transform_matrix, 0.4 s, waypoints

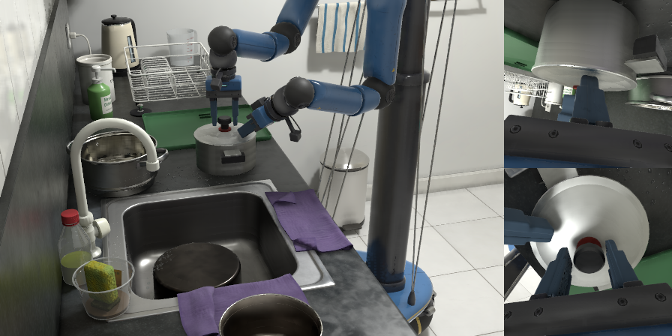R 504 170 1032, 0 0 -100, 97 -23 0, 46. L 462 221 1015, 50 -59 -63, 76 65 1, 0. Base. Camera 806 1721 1630, -21 -88 -43, -97 24 -1
right matrix: 0.226 0.974 -0.002 0.504 0.974 -0.226 -0.002 0.170 -0.002 -0.001 -1.000 1.032; gripper: 0.046
left matrix: -0.405 0.764 0.503 0.462 0.488 0.646 -0.588 0.221 -0.774 0.007 -0.634 1.015; gripper: 0.000
base: 0.000 0.000 0.000

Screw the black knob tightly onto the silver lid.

right matrix: -0.654 0.757 0.002 0.505 0.757 0.654 -0.001 0.171 -0.002 0.001 -1.000 1.031
left matrix: -0.416 0.764 0.493 0.463 0.490 0.645 -0.586 0.220 -0.766 -0.002 -0.643 1.007
